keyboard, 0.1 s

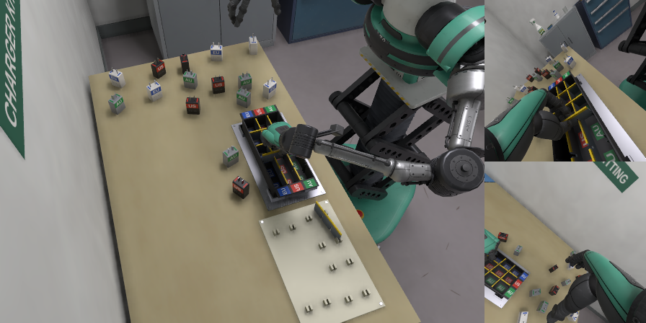R 40 618 923, 0 100 0, -92 0 -40, 96, tips 15 -12 123, 21 106 124, 4 106 125, -13 107 122, -28 104 102. L 109 883 692, -4 100 9, 35 9 -93, 0, tips 15 -41 124, 24 -53 125, 6 -54 125, -10 -43 56, -22 -42 51. Base. Camera 1751, 0 80 59, 100 0 0

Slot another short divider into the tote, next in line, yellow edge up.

L> f5
